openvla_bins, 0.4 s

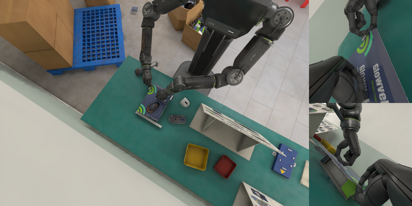R -30 -113 1034, 7 87 49, 7 48 -87, 0, tips 16 33 90, 16 46 89, 5 38 53, -9 36 47, -19 35 43. L 44 -23 1007, -3 60 80, 100 8 -2, 0, tips 14 -32 89, 17 -41 89, 6 -38 53, -8 -36 48, -18 -35 43. Base. Camera 1776, -1 -30 -95

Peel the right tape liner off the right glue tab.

128 123 129 128 128 128 0 128 127 129 129 126 127 128 128 128 128 128 128 128 128 128 128 128 128 128 128 128 0 128 130 129 127 126 129 128 128 127 127 128 127 128 128 127 128 128 128
